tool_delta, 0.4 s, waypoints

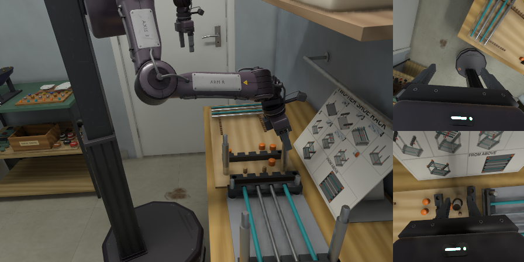R 257 509 775, 34 94 0, 0 0 -100, 39. L -69 300 1337, 0 100 0, 39 0 -92, 110. Base. Camera 634, -4 49 87, 100 8 0

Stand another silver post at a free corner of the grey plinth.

R500499501500500500476 L500500500 B500500500
